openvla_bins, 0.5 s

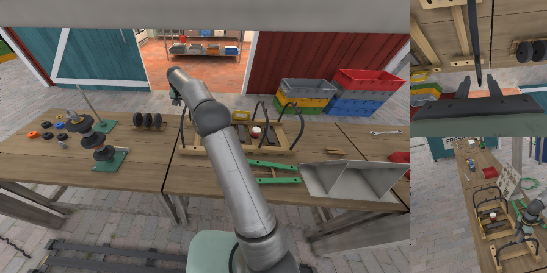R -120 -189 824, 3 33 94, -100 -6 6, 38. Base. Camera 1555, 0 -70 -72

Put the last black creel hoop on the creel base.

127 150 151 128 128 128 88 128 128 128
